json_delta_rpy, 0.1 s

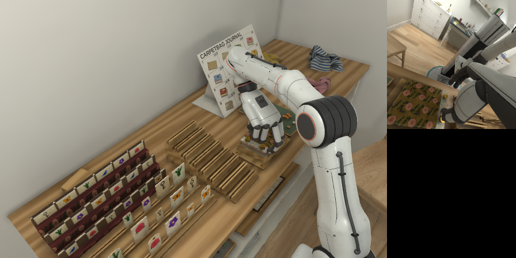R 452 -269 903, 1 1 -100, -97 24 -1, 78, tips 21 19 177, 34 118 178, 9 117 178, -14 57 94, -30 55 84. Base. Camera 92 474 1634, 52 -56 -65, -75 -66 -3

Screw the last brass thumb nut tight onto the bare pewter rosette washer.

{"arm": {"position": {"x": -0.6, "y": 0.9, "z": 0.1}, "rotation": {"roll": 0.2, "pitch": 0.3, "yaw": 11.0}, "grip": 0.44, "thumb": {"thumb_x": 0.0, "thumb_y": 2.8, "thumb_z": 0.0}, "index": {"index_x": 0.0, "index_y": -4.7, "index_z": 0.1}, "middle": {"middle_x": 0.0, "middle_y": -4.1, "middle_z": 0.1}}}
